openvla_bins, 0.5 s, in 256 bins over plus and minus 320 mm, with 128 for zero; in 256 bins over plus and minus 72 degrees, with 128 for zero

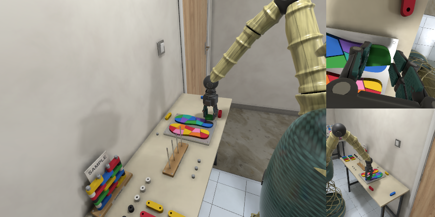R 310 40 1086, 14 83 53, 82 21 -53, 49. Base. Camera 730, -12 -84 -53

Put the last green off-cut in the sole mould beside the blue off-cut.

127 133 126 129 133 131 107 128 128 128
